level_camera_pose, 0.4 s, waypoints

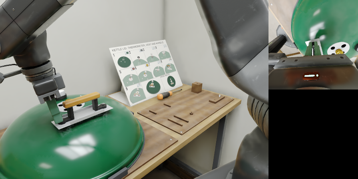R -214 255 465, 14 99 8, -51 1 86, 7. Camera 410, -1 36 93, 100 2 0
R446564366514599508449501586007

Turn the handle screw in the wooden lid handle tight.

R446564368516599500501500600022
